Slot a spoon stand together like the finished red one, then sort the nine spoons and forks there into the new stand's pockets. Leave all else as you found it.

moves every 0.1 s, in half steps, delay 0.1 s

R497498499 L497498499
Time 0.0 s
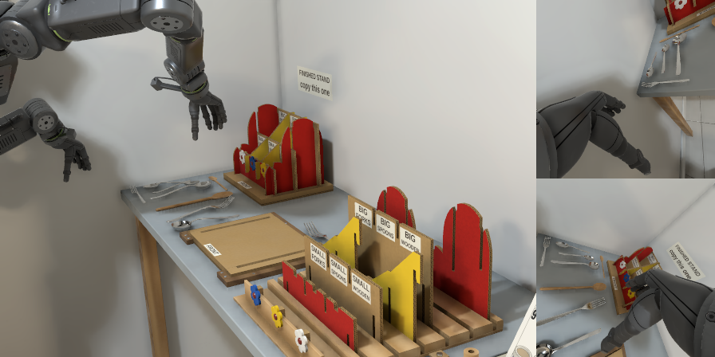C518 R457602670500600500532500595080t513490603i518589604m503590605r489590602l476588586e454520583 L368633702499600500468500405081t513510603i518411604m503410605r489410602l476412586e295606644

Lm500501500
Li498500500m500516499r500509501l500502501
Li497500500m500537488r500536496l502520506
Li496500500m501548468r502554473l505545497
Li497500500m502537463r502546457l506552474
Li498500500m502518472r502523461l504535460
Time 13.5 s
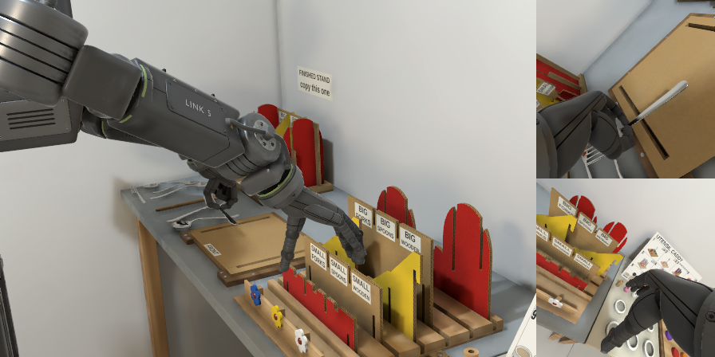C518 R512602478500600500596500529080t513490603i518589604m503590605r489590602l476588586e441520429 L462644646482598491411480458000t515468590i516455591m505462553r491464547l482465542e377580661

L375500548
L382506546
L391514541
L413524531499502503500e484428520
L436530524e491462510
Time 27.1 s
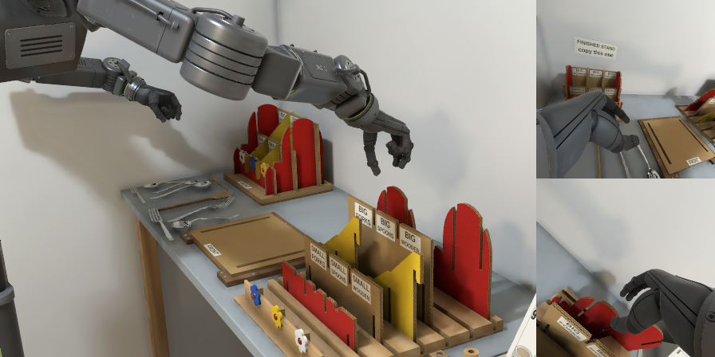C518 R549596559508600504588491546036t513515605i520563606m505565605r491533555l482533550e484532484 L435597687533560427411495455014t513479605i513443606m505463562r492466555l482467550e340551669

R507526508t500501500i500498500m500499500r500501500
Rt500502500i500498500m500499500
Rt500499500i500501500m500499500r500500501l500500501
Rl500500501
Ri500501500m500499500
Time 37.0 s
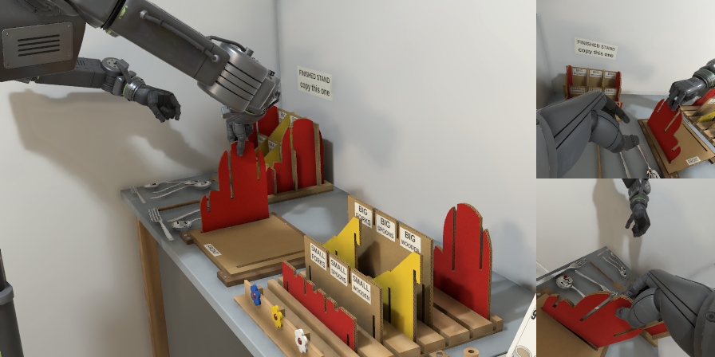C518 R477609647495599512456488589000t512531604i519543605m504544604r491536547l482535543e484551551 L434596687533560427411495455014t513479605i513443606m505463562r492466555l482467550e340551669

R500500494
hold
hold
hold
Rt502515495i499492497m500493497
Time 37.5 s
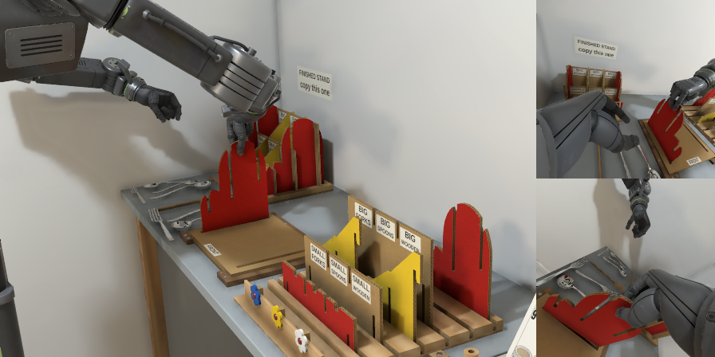C518 R478608647495599511456488589000t512531604i519543605m504544605r491536547l482535543e484550550 L435597687533560427411495455014t513479605i513443606m505463562r492466555l482467550e340551669

Rt501500500i500499500m500499500
Rt500499500i500501500m500501500
R499502496t500499500i499502500m500502500
Rt500499500i499503500m500502500
Rt500498500i500503500m500503500
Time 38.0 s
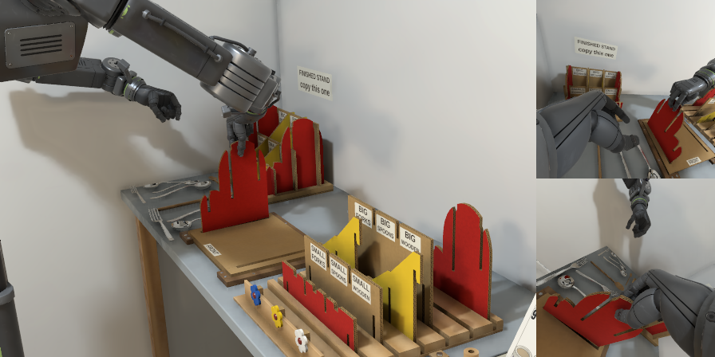C518 R478609646495599511456488589004t512528604i519545606m504546605r491536547l482535543e484551550 L435597687533560427411495455014t513479605i513443606m505463562r492466555l482467550e340551669

Rt500492500i500512500m500509500r500499503l500499502
Rt501489500i500513500m501512500
Rt501492500i500511499m501511500r500498506l501498505
Rr500500504l500500503
Ri501502500l500500503
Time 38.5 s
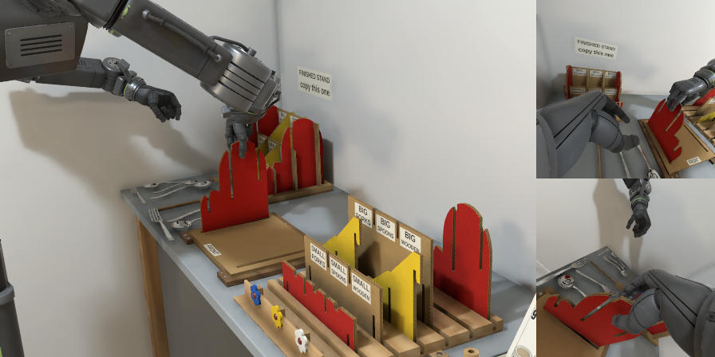C518 R478609646495599511456488589025t512519604i519558606m505557605r491535550l482534545e484551550 L435596687533560427411495455014t513479605i513443606m505463562r492466555l482467550e340551669

Rr500500502l500500501
Rr500500502l500500501
Rt500501500
Rr500500501l501500501
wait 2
R504498492503498501500r500499501
R506496487505496503500l500499501
R507496483508494504500
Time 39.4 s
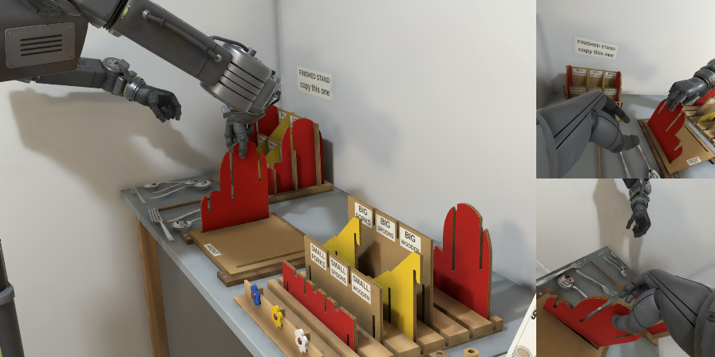C518 R478609646495599511456488589028t513519604i520560606m505560605r491535555l482534549e484551550 L435597687533560427411495455014t513479605i513443606m505463562r492466555l482467550e340551669

R505496484508494504500
R502498487
hold
hold
R499498498t500502500i500496500m500497500
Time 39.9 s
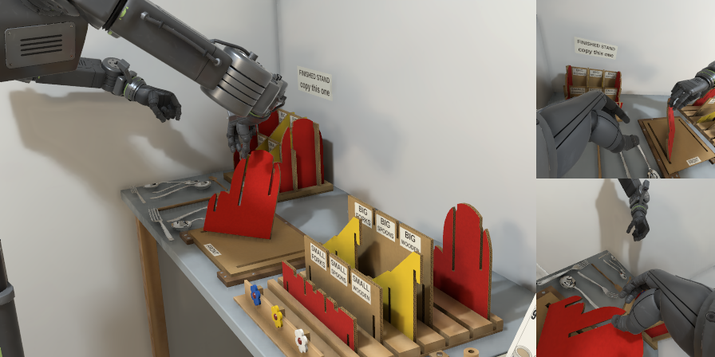C518 R479608644492599515453483587028t513519604i520560606m505560605r491534556l482533550e484552547 L435596687533560427411495455014t513479605i513443606m505463562r492466555l482467550e340551669

Rt500504500i500494500m500495500
Ri500494500
Rt500504500i500494500m500495500
Rt500503500i500494500m500495500
Rt500503500i500494499m500495500
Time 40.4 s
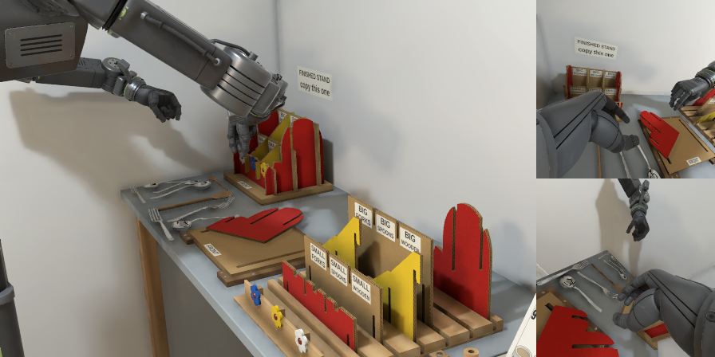C518 R479608644492599515453483587018t513523604i520554606m505555605r491534556l482533550e484552547 L435597687533560427411495455014t513479605i513443606m505463562r492466555l482467550e340551669

Rt500503500i500493499m500495500
Rt500504500i500494500m500495500
Rm500495500
Rt500504500i500496500m500495500
Rt499504500m500495500
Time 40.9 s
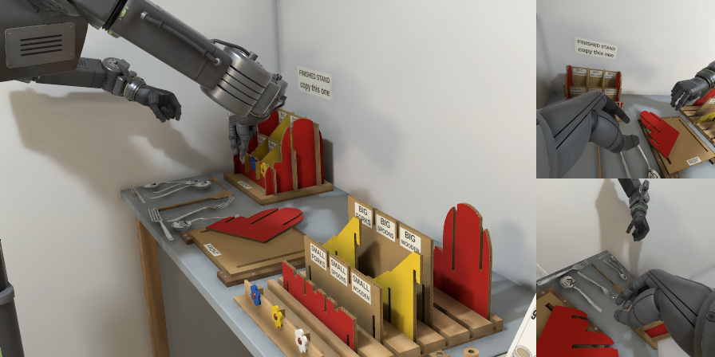C518 R479608644492599515453483587005t513528604i520545606m505547605r491534556l482533550e484552547 L435597687533560427411495455014t513479605i513443606m505463562r492466555l482467550e340551669

Rt499504500
Rt500504500
Rt500504500
Rt500504500
Rt500502499i499499499m500498499
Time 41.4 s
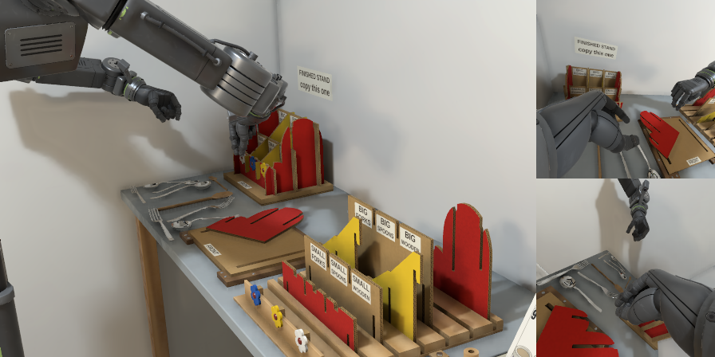C518 R479608644492599515453483587000t513533604i520542605m505542605r491534556l482533550e484552547 L435597687533560427411495455014t513479605i513443606m505463562r492466555l482467550e340551669

Rt501511496i498494498m500494497r500500498l501500499
Rt503521489i496489495m499489493l501500498
Rt502514494i498492497m499493496r500500497
R499498492t501504499i500497499m500498499l501500498 L502498493 B501500502
R501498485500502500500t500501499i502498499m499500500r500500498l501500498 L507498489500502500500 B502501504
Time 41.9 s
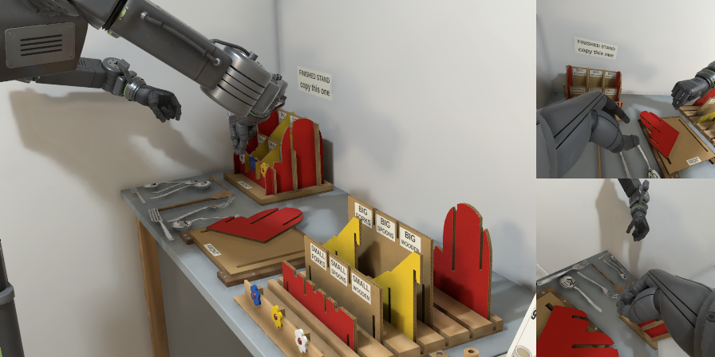C518 R479608644492599515453483587000t512537603i518542605m505540604r491533553l482533548e484552547 L435597687533560427411495455014t513479605i513443606m505463562r492466555l482467550e340551669

R505500477500504500500r500500498l500500498 L511498484500504500500 B504501508
R508500472500506500500t500502499r500500498 L516498478500506500500 B505501511
R509500465500506500500i500498500m500499500r500501498l500501499 L518498473500506500500 B506502514
R511500456500508500500r500501499 L523500467500508500500 B508503516
R510498448500508500500l500501500 L524500465500508500500 B509503518
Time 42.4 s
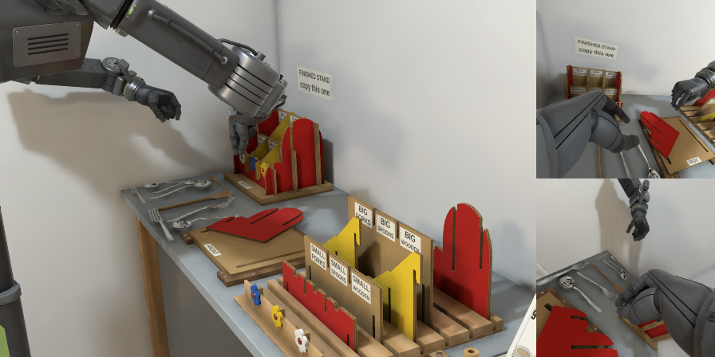C518 R479608645492599515453484587000t513535603i520542605m504541605r492534551l482533546e488552547 L434596688533560427411495455014t513479605i513443606m505463562r492466555l482467550e339551669

R513498445500510500500i499497499m501499499r500501500e518492446 L529498461500510500500 B509503520
R514498442500510500500 L532498458500510500500 B510503521
R513500439500510500500 L532498456500512500500 B511503522
R514500436500510500500 L533498455500512500500 B511503522
R515500438500512500500 L533498455500512500500 B510503522
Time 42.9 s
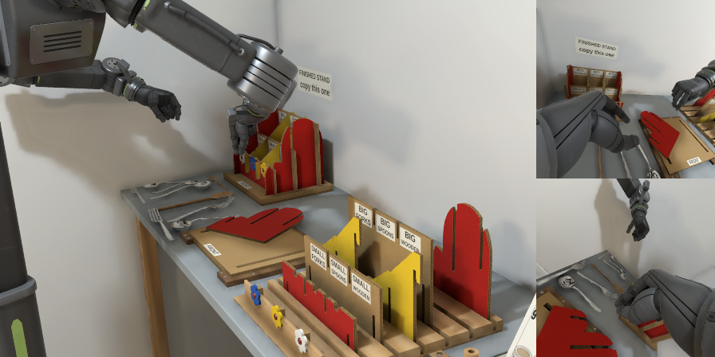C518 R479608645493599515453484587000t513535604i520541605m505541605r492535551l482534546e496551548 L434597688533559427411494455014t513479605i513443606m505463562r492466555l482467550e338554670

R513498439500512500500 L532498456500510500500 B510503522
R512498441500510500500 L530498456502510499500 B510503521
R511498446500508500500 L529498461502510499500 B510503520
R513500449498508501500 L526498464500508500500 B508503518
R511500456499508503500 L523498469500508500500 B507502515
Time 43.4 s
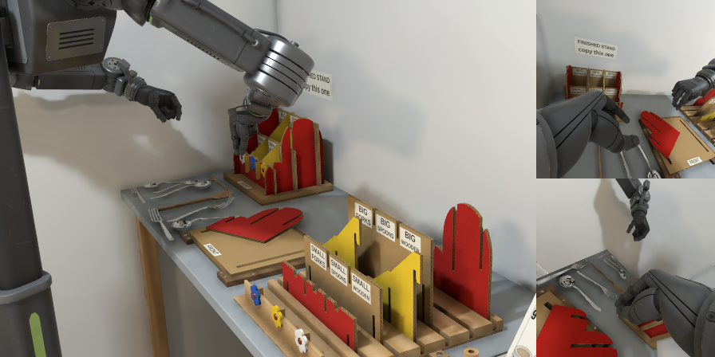C518 R479608644493599515453484587000t513535604i520541605m505541605r492535551l482534546e502549548 L435597688533560427411495455014t513479605i513443606m505463562r492466555l482467550e337556671

R506498462500506500500 L518498473500506500500 B506502512
R504498469500504500500 L515498476500506500500 B505501510
R503498478500504500500 L511498482 B503501507
R502500487 B502500504
hold
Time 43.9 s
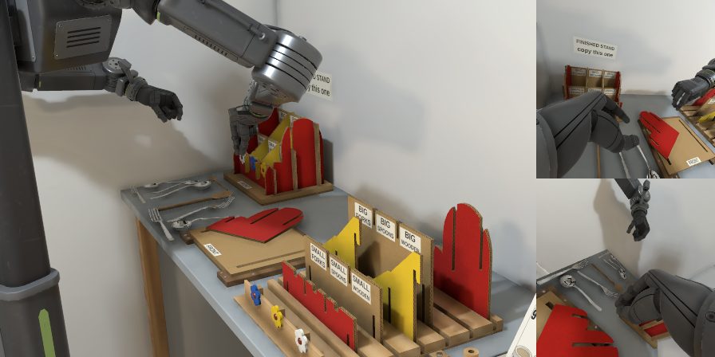C518 R479608644493599514453484587000t513535604i520541605m505541605r492535551l482534546e506547548 L435597687533560427411494456014t513479605i513443606m505463562r492466555l482467550e337557671

hold
hold
L499498498
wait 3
Re503504501 Le501504502
R499496498e504508499 Le497508505
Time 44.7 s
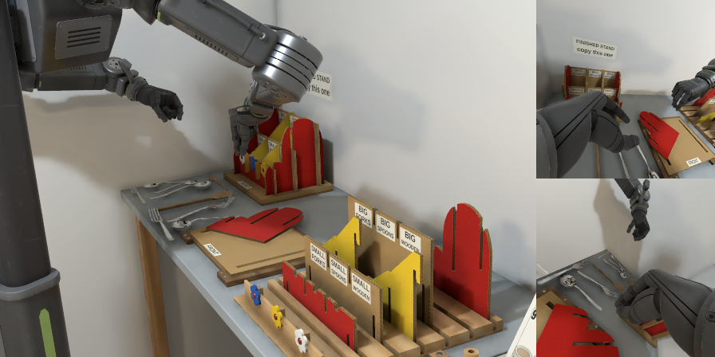C518 R480608644493599514454484587000t513535604i520541605m505541605r492535551l482534546e506547548 L436596687533560427411494456014t513479605i513443606m505463562r492466555l482467550e337557672

Re506514498 L497496499e496514506
Re508518497 Le494518508
Re508522497 Le493524511
Re509526497 Le493526511
Re509528497 Le494528513
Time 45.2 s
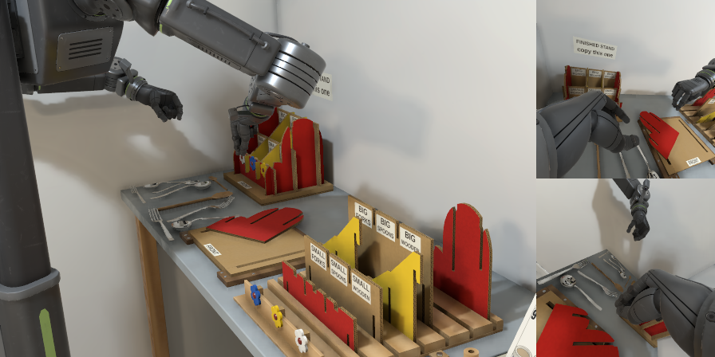C518 R480608644493599514454484587000t513535604i520541605m505541605r492535551l482534546e507550547 L436596687533560427411494455014t513479605i513443606m505463562r492466555l482467550e336560673

Re509530497 Le494530513
Re509532497 Le494532513
Re509532497 Le494532513
Re510532499 L499498498e496532512
Re508530499 Le496530512
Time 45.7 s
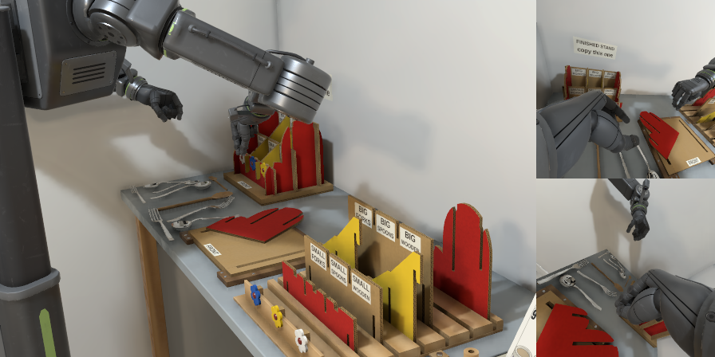C518 R480608644493599515454484587000t513535604i520541605m505541605r492535551l482534546e509556546 L436596687533560427411494455014t513479605i513443606m505463562r492466555l482467550e333567675

R497500499e508528499 Le497528511
Re506524500 L499500498e499524509
Re504518501 Le501520508
R499500498
Re503510501 Le501510504
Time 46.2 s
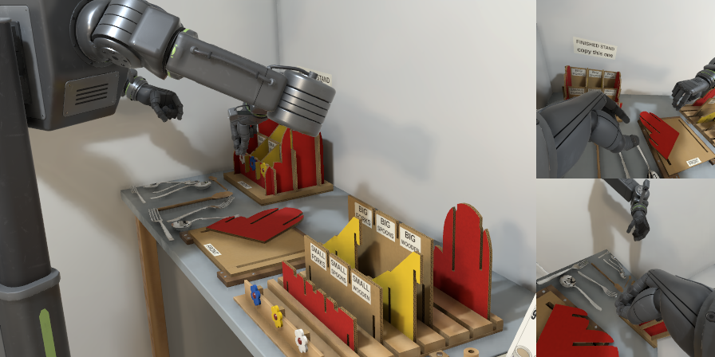C518 R480608644493599514454484587000t513535604i520541605m505541605r492535551l482534546e511562546 L436596687533560427411494455014t513479605i513443606m505463562r492466555l482467550e332573678

hold
hold
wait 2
R499502498
R501512504495504504500
R506530513485512507500e499506530
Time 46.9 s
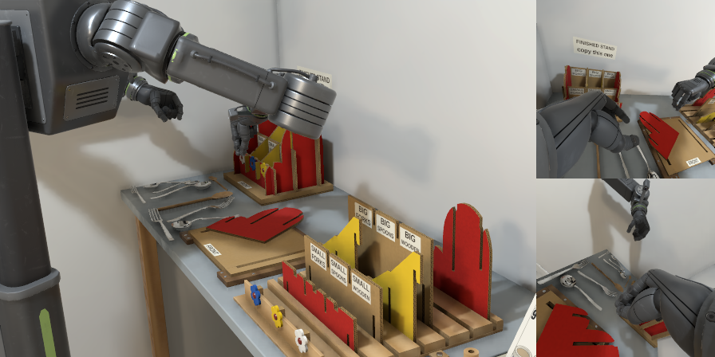C518 R480608644493599514454484587000t513535604i520541605m505541605r492535551l482534546e511563546 L436596687533560427411494455014t513479605i513443606m505463562r492466555l482467550e332574678

R515556525473520513500e498510551
R522580533461530517500e495512573 L499500498
R528598539449538519500e491512594
R533606542441546513500e486506610
R541606541437552506500e480498623
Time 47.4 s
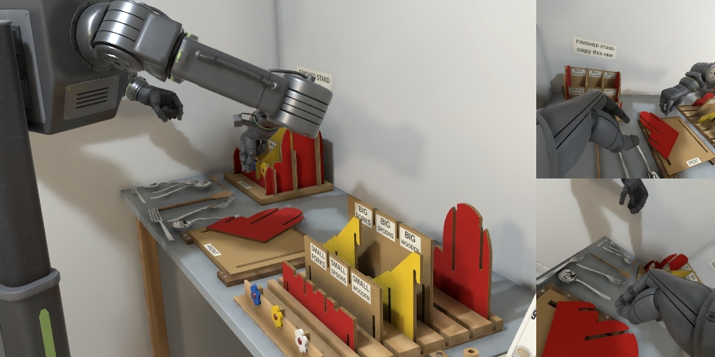C518 R483622649483598494470501595000t513535604i520541605m505541605r492535551l482534546e510566557 L436596687533560427411494455014t513479605i513443606m505463562r492466555l482467550e332574678

R551594538438556498500e473488627
R563576536442558490500e467480627
R572550533449558481500e464474618
R576524531460554475500e463472603
R573504528470548472500e464472586
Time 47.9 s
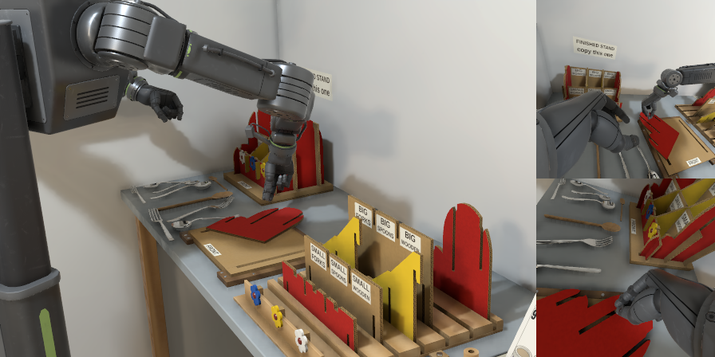C518 R494642656473587460510544589000t513535604i520541605m505541605r492535551l482534546e504563584 L436597687533560427411494455014t513479605i513443606m505463562r492466555l482467550e332574678

R561492524481538475500e470474567
R544488517487526481500
R524490509494514489500
R509494501498506494500
hold
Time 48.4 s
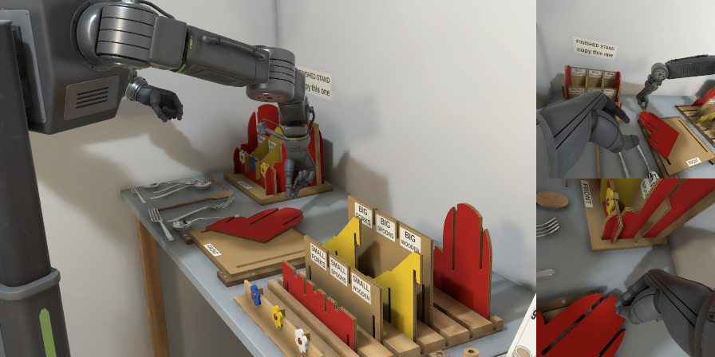C518 R506641662474584453540554574000t513535604i520541605m505541605r492535551l482534546e498558597 L436597687533560427411494455014t513479605i513443606m505463562r492466555l482467550e332574678

hold
hold
Rt500502500i500499500
Rt500495501i501506501m500507501r500500501l500500501
Rt500485501i501517501m500514501r500499504l500500502
Rt500479501i500524500m501521501
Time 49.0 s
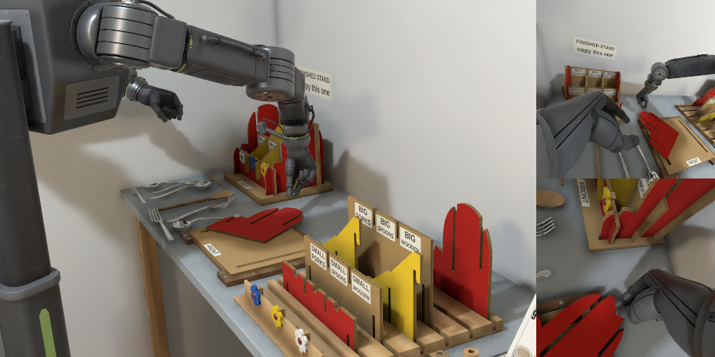C518 R507641662474585453541553574000t513533604i520543606m506544605r492535551l482534546e498558597 L436597687533560427411494455014t513479605i513443606m505463562r492466555l482467550e332574678

Ri500516499m500515500r500499504
Ri499512499m500513500r500500502l500500501
Rt500496499l500500501
Rl501499502
hold
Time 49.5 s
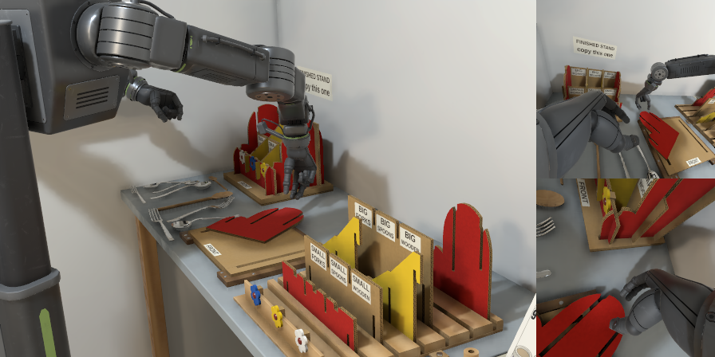C518 R507641662474585453541553574039t513514605i520565606m506565606r492534556l482534549e498558597 L436597687533560427411494455014t513479605i513443606m505463562r492466555l482467550e332574678

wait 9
R499516496
R497532497
R496544495
R496544495
R494534487
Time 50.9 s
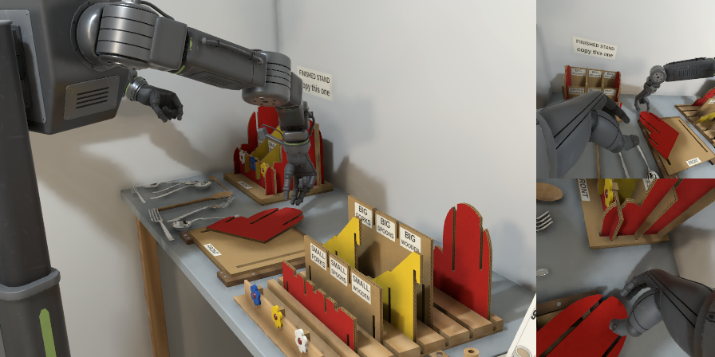C518 R506646661474585453541553574040t513513604i520565606m506566606r492534556l482533550e496561599 L436597687533560427411494455014t513479605i513443606m505463562r492466555l482467550e332574678

R490520482
R488508477
R487500475
R488492477
R490482482
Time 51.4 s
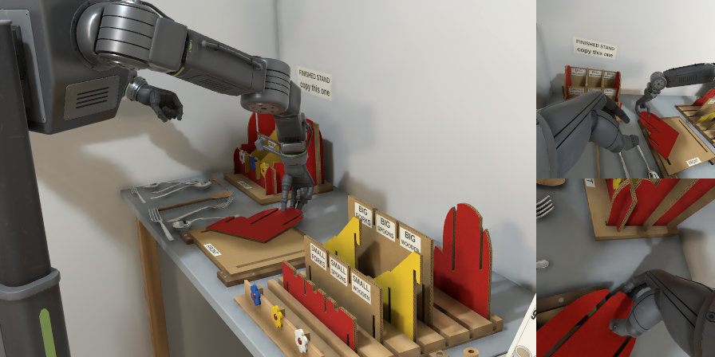C518 R505651658474585453541553574040t513513604i520565606m506566606r492534556l482533550e496564596 L436597687533560427411494455014t513479605i513443606m505463562r492466555l482467550e332574678

R492464488
R493448492e527464485
R493436492502502499500e532456481
R492432488504504499500
R488430483506504498500
